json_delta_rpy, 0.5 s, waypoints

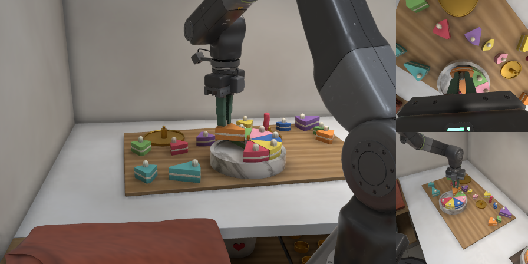R 535 -296 108, 0 0 -100, 1 -100 0, 13. Base. Camera -46 599 462, 56 -76 -34, -80 -59 0

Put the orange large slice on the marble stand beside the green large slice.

{"arm": {"position": {"x": -2.8, "y": 0.3, "z": -22.1}, "grip": 0.00}, "base": {"forward": -0.1, "left": -0.1, "turn_left": 0.0}}
